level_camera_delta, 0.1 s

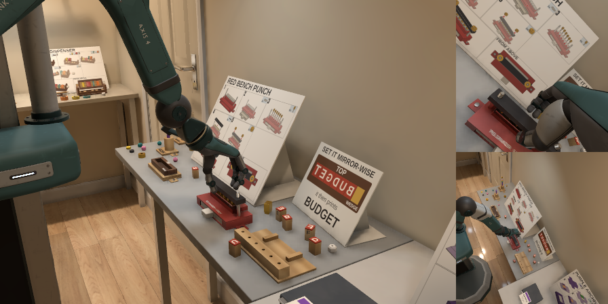R -21 403 938, 3 100 1, 89 -3 46, 38, tips 15 20 124, 21 74 125, 4 73 125. Base. Camera 474, -1 32 95, 100 3 0

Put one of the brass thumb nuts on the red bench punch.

R499496500500500500499t500500500i500500500m500500500 B500500500
